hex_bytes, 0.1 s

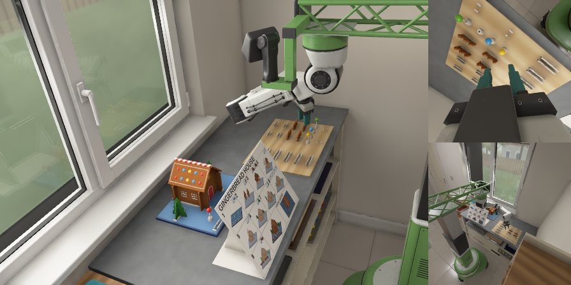R 330 899 1620, 8 97 24, 32 21 -93, 38. Base. Camera 1052, -6 52 85, 99 11 0

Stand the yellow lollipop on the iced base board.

83D80C8D58167F780895C800800800
